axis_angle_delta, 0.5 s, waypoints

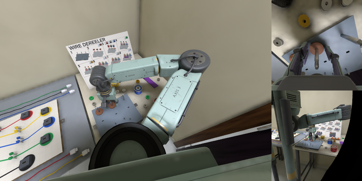R 528 92 812, 0 0 -100, -15 -99 0, 54. Base. Head -10 54. Camera 228 -12 1338, 58 -10 -81, -17 -99 0

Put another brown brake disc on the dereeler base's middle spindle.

position: 0.2 -0.2 6.0
base: 0.0 0.0 0.0
